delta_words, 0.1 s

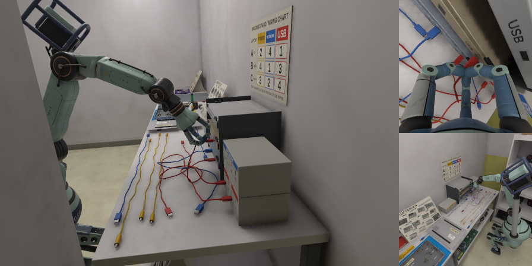R 2 314 873, 57 82 7, 39 -19 -90, 1, tips 0 -9 133, 6 3 131, -7 6 134. Base. Camera 448, -2 31 95, 100 6 0

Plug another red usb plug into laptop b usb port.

R right 7 away 2 cw 1 close 1t500508495i494497496m510493492 B500500500
